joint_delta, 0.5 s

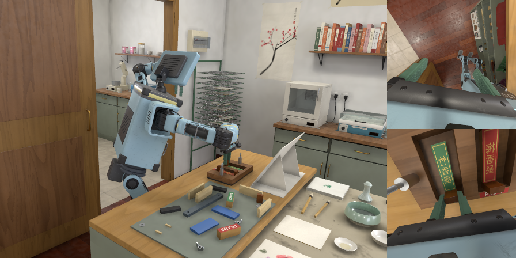R joints 97 46 -89 108 79 -85 118, 459 -212 58, 0 0 -100, -82 -57 0, 29. L joints 28 124 20 117 134 -97 33, 305 373 402, 0 0 -100, 0 -100 0, 110. Torso joints 463. Base. Camera -365 -1817 742, 33 91 -26, 94 -33 4

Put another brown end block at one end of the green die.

R498499499499498502500515 B500500500
